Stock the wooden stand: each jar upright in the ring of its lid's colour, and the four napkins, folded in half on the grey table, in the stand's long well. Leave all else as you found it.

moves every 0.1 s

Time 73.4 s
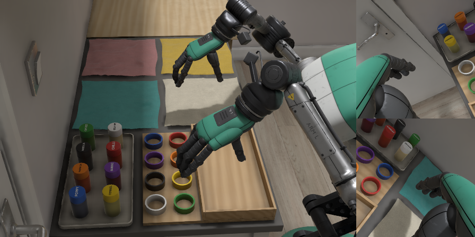C539 R518679509500600501402500482096t515488623i521606624m504606625r487607622l472604602e578678575 L520657410500600500599500517096t515512623i521394624m504394625r487393622l472396602e588653354

hold
B501496499
B502486496
B504471491
L499499505 B507458487
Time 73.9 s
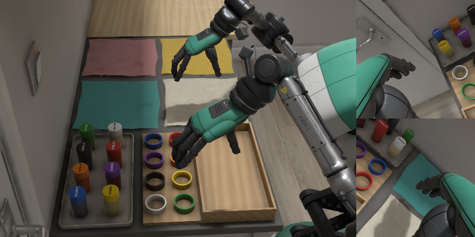C539 R517679518500600501401500484096t515488623i521606624m504606625r487607622l472604602e577678581 L517657419500600501599500515096t515512623i521394624m504394625r487393622l472396602e585653360

B509448484
R499501503 B509442482
B509439481
B509441482
B508447484
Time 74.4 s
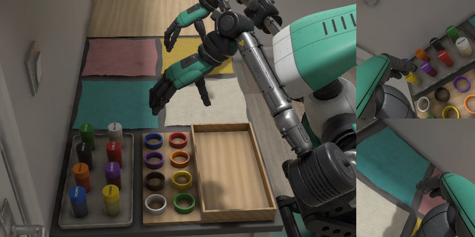C539 R511679555500600500401500490096t515488623i521606624m504606625r487607622l472604602e576678615 L506657455500600500600500509096t515512623i521394624m504394625r487393622l472396602e569653394

B506456486
B505468489
B503481494
hold
hold
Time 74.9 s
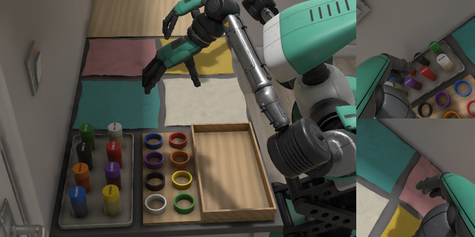C539 R510679573500600500400500493096t515488623i521606624m504606625r487607622l472604602e576678632 L501657474500600500600500506096t515512623i521394624m504394625r487393622l472396602e562653412

hold
hold
hold
hold
hold
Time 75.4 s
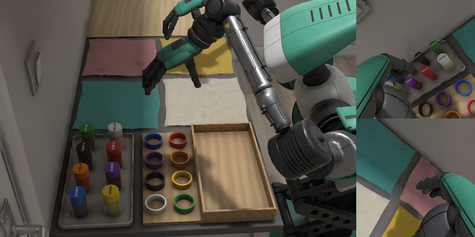C539 R510679573500600500400500493096t515488623i521606624m504606625r487607622l472604602e576678632 L501657474500600500600500506096t515512623i521394624m504394625r487393622l472396602e562653411

hold
hold
Li501500500r500507501l500501501
Li502500500m501500500r500533498l502518507
Li502500500m502500500r502562474l505549500
Lr502555453l507563474
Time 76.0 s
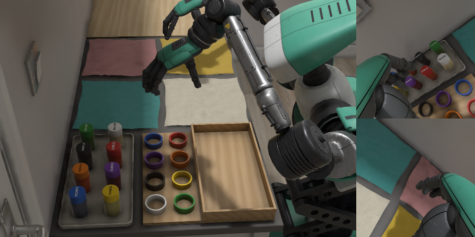C539 R510679573500600500400500493096t515488623i521606624m504606625r487607622l472604602e576678632 L501657474500600500600500506096t515512623i523395624m505394625r487429618l474417609e562653411

Lr503532452l505544454
Li501500500l503517458
Lr500501491
Lr500500497l501500496
L499501500t500495501i500508501m500505500r500499495l500499498
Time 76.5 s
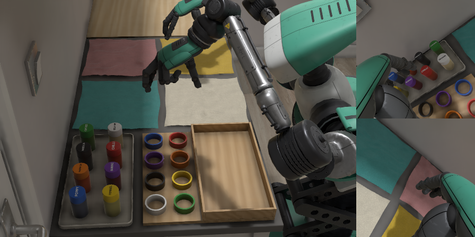C539 R510679573500600500400500493096t515488623i521606624m504606625r487607622l472604602e576678632 L501657474500600500600500506096t515512623i524395624m506394625r490460570l479462561e562653411

L496502499t500490501i500514501m500511500
L491505498t500489501i500514501m500512500
L484509496t500487500i500511500m500512500
L477514495t500488500i500504500m500512500
L470519493t500494500i500504500m500510500
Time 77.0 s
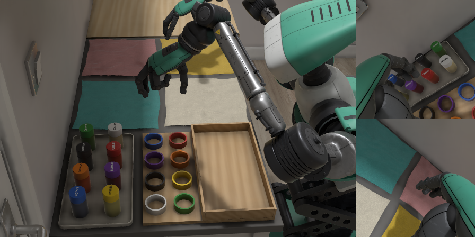C539 R510679573500600500400500493096t515488623i521606624m504606625r487607622l472604602e576678632 L494661472500600500600500506070t515496624i524412626m506410625r490460566l478461560e560655412

L465521492t500494500i500504500m500505500
L462523491m500503500e490510504
L463524491t500493500i500502500m500503500l501500499e490509505
L465524492t500499500i500501500m500501500l501500500e489510506
L470523493e491511504
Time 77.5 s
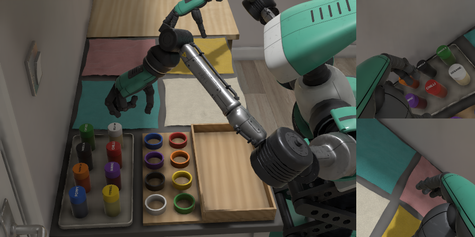C539 R510679573500600501400500493096t515488623i521606624m504606625r487607622l472604602e576678632 L475673468501600500600499506057t515488624i524416626m506417625r490460566l479461559e554661414

L477522495e494509502
L482521496
L486520497
L489522497
L491522498
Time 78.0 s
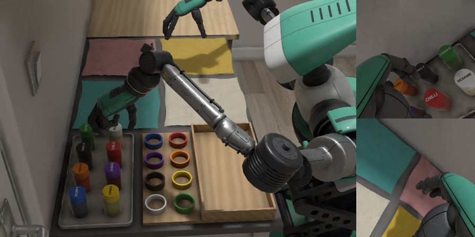C539 R510679573500600500400500493096t515488623i521606624m504606625r487607622l472604602e576678632 L465685466500600500600500506058t515490624i524416626m506417625r490460566l479461560e551666415

L494519499
L497513500
L499508500
L500503500
hold
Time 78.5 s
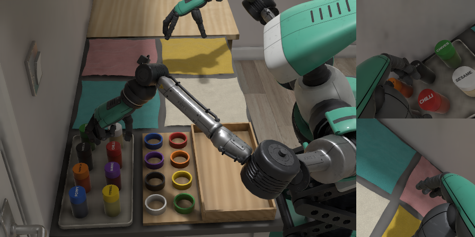C539 R510679573500600500400500493096t515488623i521606624m504606625r487607622l472604602e576678632 L463692466500600500600500506058t515490624i524416626m506417625r490460566l479461560e550669414

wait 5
L501500500t500495500i500505500m501505500
L501502500
L501506500t500495500i500505500
L501509500t500496500i500501500
L501511500t500490499i500504499m499505499r500500498l500500498
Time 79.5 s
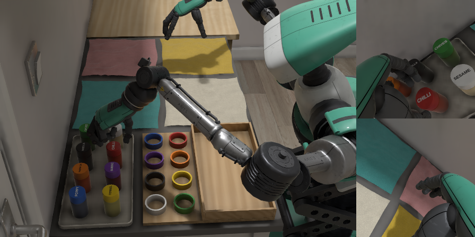C539 R510679573500600500400500493096t515488623i521606624m504606625r487607622l472604602e576678632 L463693466500600500600500506049t515485624i524421626m507421625r490460566l479461560e550670413

L501512500t500499500i500502500m500502500r501500500l500501500
L501511500t500502500i500501500m500499500r500500501
L500509500i500499500m500498500r500500501l500500501
L500507500i500499500
L500505500
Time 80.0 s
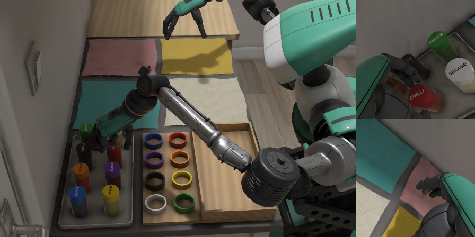C539 R510679573500600500400500493096t515488623i521606624m504606625r487607622l472604602e576678632 L463699466500600500600500506046t515484624i524423625m506422625r490460566l478461560e550672412

hold
hold
Lt500497500i500503500m500502500
Lt500495500i500505500m500504500
Lt500495500i500505500m500504500
Lt500496500i500505500m500504500
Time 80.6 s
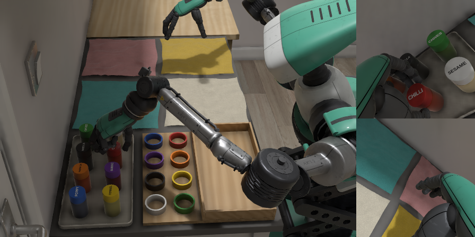C539 R510679573500600500400500493096t515488623i521606624m504606625r487607622l472604602e576678632 L463700466500600500600500506041t515481624i524426625m506425625r490460566l478461560e550673412

Lt500496500i500505500m500504500
Li500505500m500504500
Lt499500500i500501500m500504500
Lt500501500m500504500
Lt500495499i500503499m500501500
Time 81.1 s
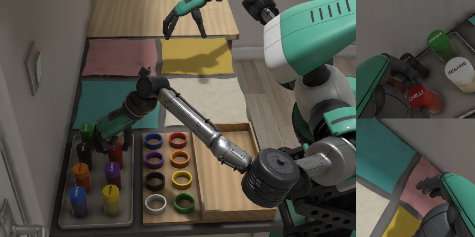C539 R510679573500600500400500493096t515488623i521606624m504606625r487607622l472604602e576678632 L463700466500600500600500506034t515480625i524430626m506431625r490460566l478461560e550673412

Lt501486498i499507499m500503499r500500498l501500498
Lr500500497
Lt501485497i499507499m500505498l501500497
Li499509498m500507498r500500497
Lt502484496i499511497m500509497r500500497l501500497
Lt502483496
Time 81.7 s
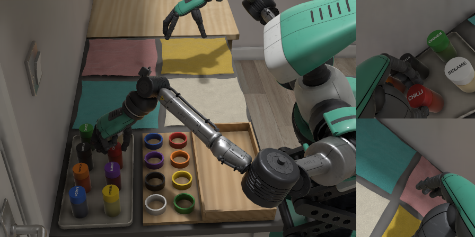C539 R510679573500600500400500493096t515488623i521606624m504606625r487607622l472604602e576678632 L463700466500600500600500506031t515477624i524431626m506431625r490460562l479461556e550673412

L501499500r500500497l500500498
L501496500t502482496l500500498
L500491500t502481495r500499497l500500498e501493502
L500483501l500499498
L502476502t502480495m499509497r500499498
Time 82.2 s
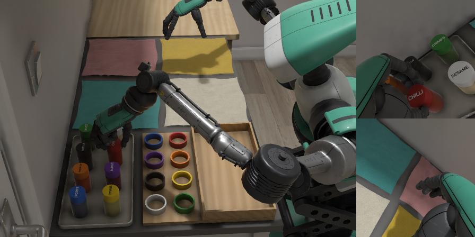C539 R510679573500600501400500493096t515488623i521606624m504606625r487607622l472604602e576678632 L463695466500600500600500506030t515477624i524432625m506431625r490459558l479460552e551670412

L506474503i498511497r500499498l500499499
L511476505l500499499
L519481509t503478494i498512497m500510497r499499499
L526487514r499498499l500499499
L533494517e508492494
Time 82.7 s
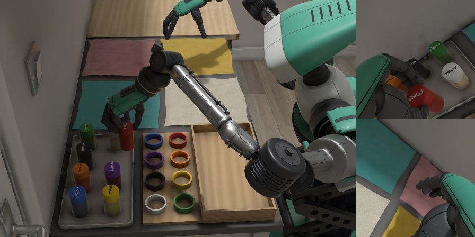C539 R510679573500600500400500493096t515488623i521606624m504606625r487607622l472604602e576678632 L471686470500600500600500506030t515477624i524432625m506431625r490458556l478459551e552666413

L538497520
L541499521
L541499522
L540499521
L537500519e504493500
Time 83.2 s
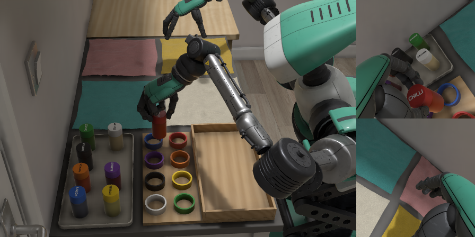C539 R510679573500600500400500493096t515488623i521606624m504606625r487607622l472604602e576678632 L494686482499600500600501506030t515477624i524432625m506431625r490457556l478458551e556664410

L531502516e504492501
L524504513
L518509510
L513512507
L508512504
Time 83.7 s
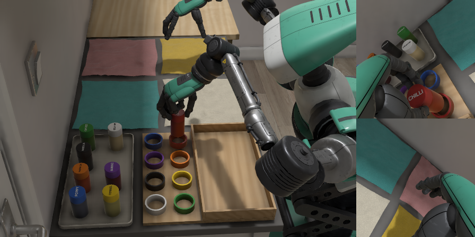C539 R510679573500600500400500493096t515488623i521606624m504606625r487607622l472604602e576678631 L504690487500600500600500506030t515477624i524432625m506431625r490457556l478458551e557662410

L503509501
L501505500
hold
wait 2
L500500500
L499502499
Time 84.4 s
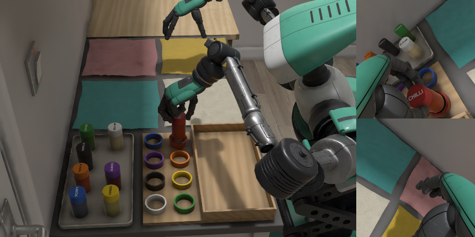C539 R510679573500600500400500493096t515488623i521606624m504606625r487607622l472604602e576678631 L505692487500600500600500506030t515477624i524432625m506431625r490457556l478458551e557663409

L499504499
L500506499
L500508500
L500510500
L500509500
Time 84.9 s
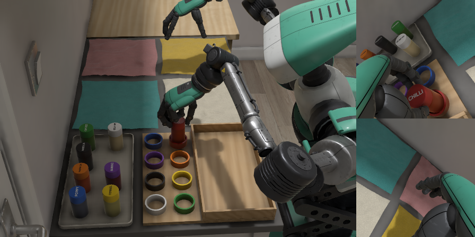C539 R510679573500600500400500493096t515488623i521606624m504606625r487607622l472604602e576678631 L504697487500600500600500506030t515477624i524432625m506431625r490457556l478458551e556665408

L500507500
L501505500
L501503500
hold
Lt501483496i498509498m500507498
Lt500494499i499503499m500503499
Lt500501500i500499500m500499500
Lt500501500m500499500
Lt500502500i500498500m500498500
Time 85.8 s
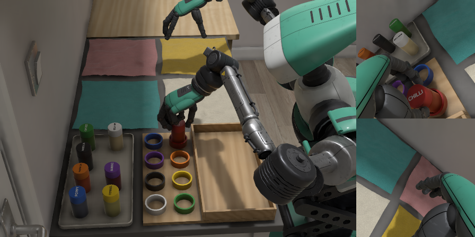C539 R510679573500600500400500493096t515488623i521606624m504606625r487607622l472604602e576678631 L504698487500600500600500506035t515479625i524430625m506430625r490457556l478458551e556666408

Lt500502500i500498500m500498500
Lt500505500i500493500m500494500r500501501l500501501
Lt500506500i500493500m500493500r500501502
Lt500504500r500502506l501502505
Lr500501504l501501504
Lr501503505l501502504
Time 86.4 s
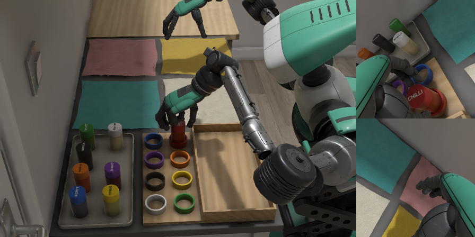C539 R510679573500600500400500493096t515488623i521606624m504606625r487607622l472604602e576678631 L504699487500600500600500506047t515485625i524422626m506422625r490459560l478460554e556666408

Lr500502503l501501504
Lr500501503
Lt500499500l500499503
Lr500500502l500500501
Lr500499502l500500501
L500496500
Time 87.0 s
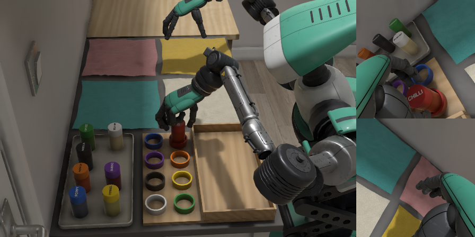C539 R510679573500600500400500493096t515488623i521606624m504606625r487607622l472604602e576678631 L504698487500600500600500506047t515484625i524422625m506422625r490461565l479461559e556666408

L500491500
L500482500e502491503
L499475500e503488504
L495474500
L489480499
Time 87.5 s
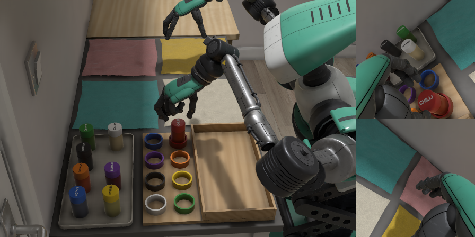C539 R510679573500600501400500493096t515488623i521606624m504606625r487607622l472604602e576678631 L503689487500600500600500506047t515484625i524422625m506422625r490460566l479461560e557662410

L479486498
L471493498
L462498498
L455500498e488501516
L452501497e488500518
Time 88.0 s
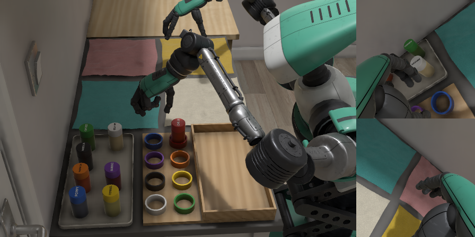C539 R510679573500600501400500493096t515488623i521606624m504606625r487607622l472604602e576678631 L486685486501600500600499506047t515484625i524422625m506422625r490460566l479461560e552662416

L452500497
L456501497
L461503497
L470507498
L480513499
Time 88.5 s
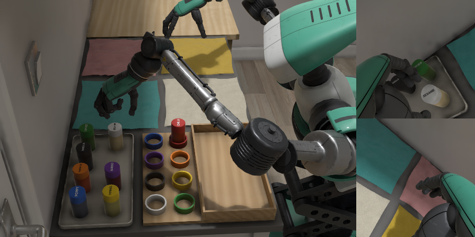C539 R510679573500600501400500493096t515488623i521606624m504606625r487607622l472604602e576678632 L465687485501600500600499506047t515484625i524422625m506422625r490460566l479461560e545664426

L490519499
L497522500e499507495
L500521500e500504495
L501517500e500505495
L501513500
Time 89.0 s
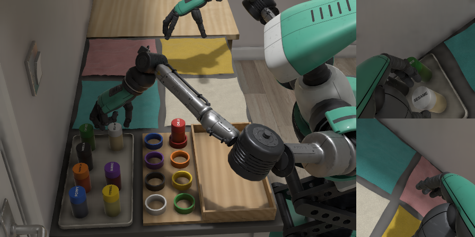C539 R510679573500600500400500493096t515488623i521606624m504606625r487607622l472604602e576678632 L462697485500600500600500506047t515484625i524422625m506422625r490460566l479461560e544668425

L500511500
L500505500
L501501500
hold
Lt500497500i500503500m500503500
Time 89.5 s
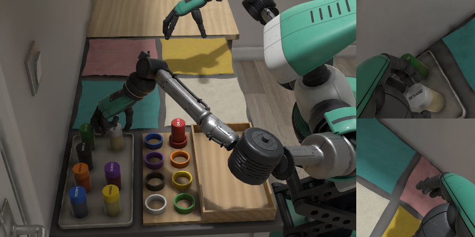C539 R510679573500600500400500493096t515488623i521606624m504606625r487607622l472604602e576678631 L462700485500600500600500506047t515484625i524422625m506422625r490460566l479461560e544669424

Lt500495500i500505500m500505500
Lt500495500i500505500
Lt500495500i500505500m500505500
Lt500495500i500505500m500505500
Li500506500m500505500
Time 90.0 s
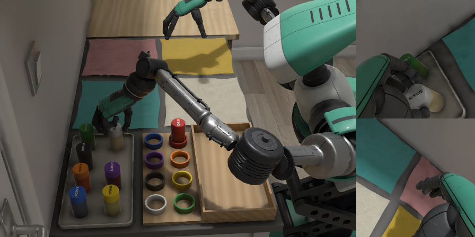C539 R510679573500600500400500493096t515488623i521606624m504606625r487607622l472604602e576678631 L462700485500600500600500506034t515478625i524429626m506429625r490460566l479461560e544669424

Lt500500499i500503500m500502500
Lt500492498i499504499m500503499r500500499l500500499
Lt501482496i499506498m500506498r500500497l501500498
Lt502479495i499508498m500507497l501500497
Lt502485497i499507499m500506498r500500497
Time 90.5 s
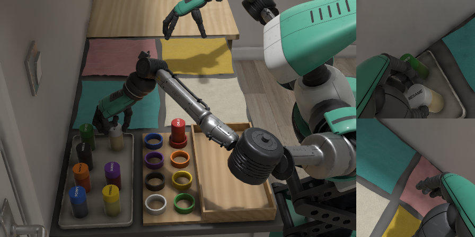C539 R510679573500600500400500493096t515488623i521606624m504606625r487607622l472604602e576678631 L462700485500600500600500506031t515476624i524431625m506430625r490460564l479461558e544669424

Lt501485496i499508498m500508497r500500497l501500497
Lr500500497
Lt501485497r500500497l500499498
Lr500500497l500500498
hold
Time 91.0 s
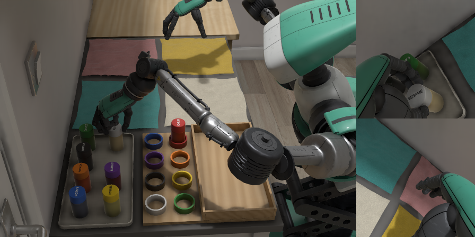C539 R510679573500600500400500493096t515488623i521606624m504606625r487607622l472604602e576678631 L462700485500600500600500506031t515476624i524431625m506430625r490460560l479461554e544669424

L500495500m500507498r500499498l500499498
L500490500
L501481500
L502475499t502485496r500499498l500499499
L504473494
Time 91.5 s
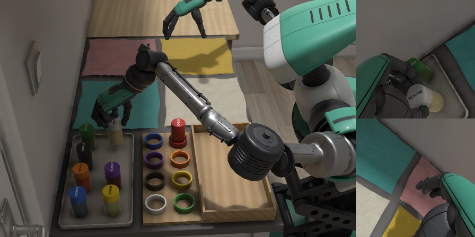C539 R510679573500600500400500493096t515488623i521606624m504606625r487607622l472604602e576678631 L462693484500600500600500506031t515476624i524431625m506430625r490459557l479459552e544667426

L506475488t502483496m500508498l500499499
L510483478t502481495i498509498m500509497r499498499
L515490471t502479495i498510498m500510497e514497475
L519496463t503478494i498511497e519500467
L522498459e522502465
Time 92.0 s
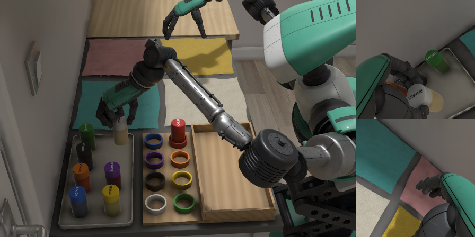C539 R510679573500600500400500493096t515488623i521606624m504606625r487607622l472604602e576678632 L467685474500600500600500506030t515476624i524431625m506430625r490457556l478458551e551665416

L524500457t502479494
L523500456
L523498456
L524499456
L524499457
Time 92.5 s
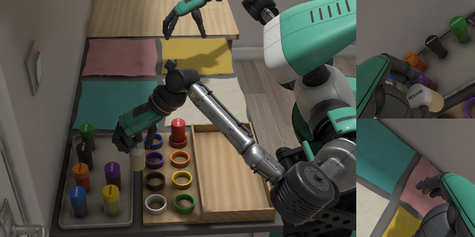C539 R510679573500600500400500493096t515488623i521606624m504606625r487607622l472604602e576678632 L481685449499600500600501506030t515476624i524431625m506430625r490457556l478458551e565670398

L522500458e530508477
L519501463
L516502470
L512509478
L507513486
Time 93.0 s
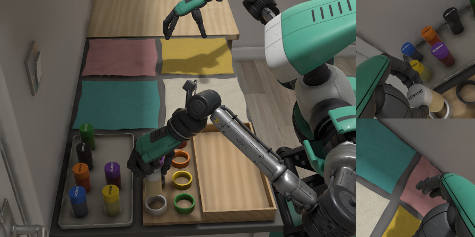C539 R510679573500600500400500493096t515488623i521606624m504606625r487607622l472604602e576678632 L490687431499600500600501506030t515476624i524431625m506430625r490457556l478458551e579676388

L504513493
L502510498
L501505500
hold
hold
L500500501
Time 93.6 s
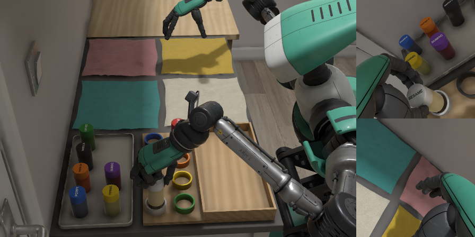C539 R510679573500600500400500493096t515488623i521606624m504606625r487607622l472604602e576678632 L491692429500600500600500506030t515476624i524431625m506430625r490457556l478458551e581678386

L499502501
L499504501
L500506500
L501508500
L500509500
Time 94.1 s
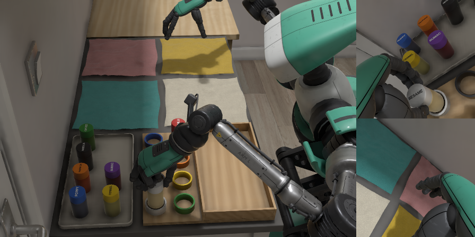C539 R510679573500600500400500493096t515488623i521606624m504606625r487607622l472604602e576678632 L491694429500600500600500506030t515476624i524431625m506430625r490457556l478458551e581679386

L500509500
L500507500
L501505500
L501503500
hold
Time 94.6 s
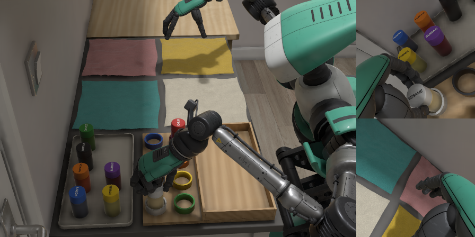C539 R510679573500600500400500493096t515488623i521606624m504606625r487607622l472604602e576678632 L491698429500600500600500506030t515476624i524431625m506430625r490457556l478458551e582680386

Lt501484496i499508498m500508497
Lt500495499i500503499m500503499
Lt500501500i500499500m500499500
Lt500501500i500499500
Lt500501500i500498500m500498500
Lt500502500i500498500m500498500
Lt500506500i499494500m500494500r500501501l500501501
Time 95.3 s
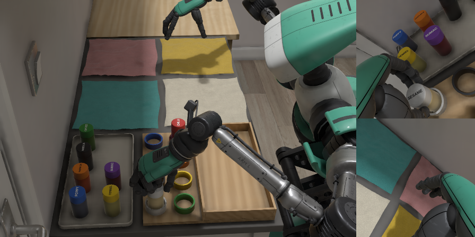C539 R510679573500600500400500493096t515488623i521606624m504606625r487607622l472604602e576678632 L491698429500600500600500506036t515479624i524428625m506427625r490457556l478458551e582680386

Lt500507500i499494500m500494500r500501502l501502503
Lt500505500r500502506l501502505
Lt500502500i500498500r500501504
hold
Lr500502503l500500502
Lr500502503
